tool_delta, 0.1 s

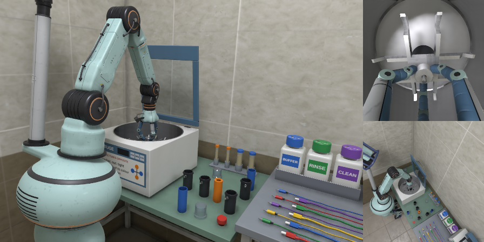R -149 408 1261, -1 100 2, -44 -2 90, 32, tips 0 -23 146, 22 12 147, -21 12 147. Base. Camera 1296, 1 24 97, 100 -4 0

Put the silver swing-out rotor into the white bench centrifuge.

R500500501500500501508t500494500i505503499m495503499
